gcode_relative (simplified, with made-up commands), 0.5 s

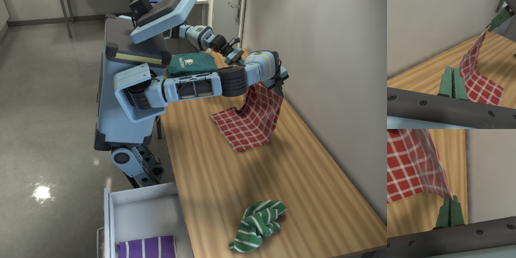R 659 -135 1070, 44 9 -89, 88 14 45, 2. L 596 113 1069, 64 -63 -44, -73 -67 -11, 2. Base. Camera -9 -1282 1893, 17 75 -64, 98 -21 0

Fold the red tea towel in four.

T1 G91 G1 X21.4 Y-2.3 Z-53.0 A0.2 B-2.2 C-1.0 S0.0
T2 G91 G1 X31.9 Y-1.4 Z-51.9 A0.9 B2.4 C3.6 S3.7
